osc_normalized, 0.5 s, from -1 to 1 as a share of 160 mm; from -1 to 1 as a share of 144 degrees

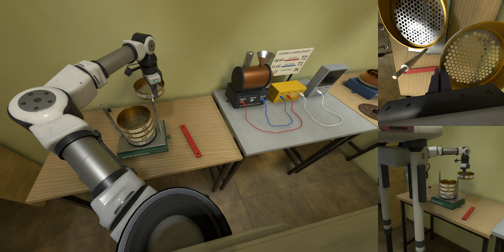R 812 34 264, 1 0 -100, 94 33 1, 3. Base. Camera 246 -16 674, 63 -13 -77, -20 -98 0

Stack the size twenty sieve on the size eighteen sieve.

[-0.516, 0.499, 0.098, 0.002, 0.000, -0.078, 1.00, 0.000, 0.000, 0.000]
